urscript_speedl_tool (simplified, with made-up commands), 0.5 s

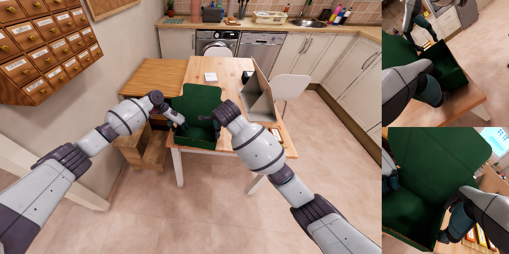R 151 584 512, 7 100 -1, 20 0 98, 70, tips 21 13 153, 30 103 155, 6 103 155. L -79 664 562, 1 100 0, -99 1 16, 4, tips 22 -48 151, 30 -72 153, 6 -74 153. Base. Head 4 48. Camera 1425, 0 74 67, 100 0 0

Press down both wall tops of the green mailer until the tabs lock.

right: speedl(in_tool([0.001, -0.008, 0.024, 0.00, 0.00, 0.00]), a=5)
right: rq_move(105)
right: set_thumb([0.000, 0.000, 0.000])
right: set_index([0.000, 0.000, 0.000])
right: set_middle([0.000, 0.000, 0.000])
left: speedl(in_tool([0.000, 0.000, 0.000, 0.00, 0.00, 0.00]), a=5)
left: rq_move(255)
left: set_thumb([0.000, 0.000, 0.000])
left: set_index([0.000, 0.000, 0.000])
left: set_middle([0.000, 0.000, 0.000])
set_base([0.000, 0.000, 0.000])
set_head([0.00, 0.00])
